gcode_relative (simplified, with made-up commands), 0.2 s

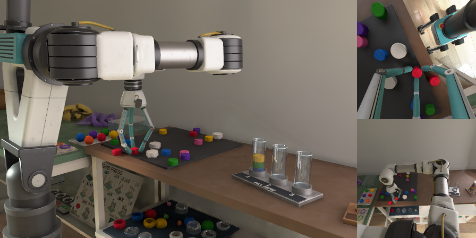R 393 93 24, 0 0 -100, -60 80 0, 28, tips 0 -20 200, 18 10 200, -18 10 199. Base. Camera -293 -916 388, 64 73 -21, 75 -66 0

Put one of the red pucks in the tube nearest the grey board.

G91 G1 X0.0 Y-0.2 Z1.6 A0.0 B0.0 C0.0 S11.9
M100 (thumb) 0.0 2.6 -0.5
M100 (index) -3.0 -1.8 -1.0
M100 (middle) 3.3 -1.8 -0.5
